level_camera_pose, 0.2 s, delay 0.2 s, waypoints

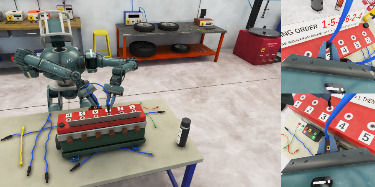R -241 721 968, 61 70 -36, -51 0 -86, 11. L -149 670 893, -20 69 -69, -96 0 27, 13. Base. Camera 954, 3 54 84, 100 -5 0
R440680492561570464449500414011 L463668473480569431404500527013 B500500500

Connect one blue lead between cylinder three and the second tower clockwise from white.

R440684492561570464449500414000 L463672473480569431404499527000
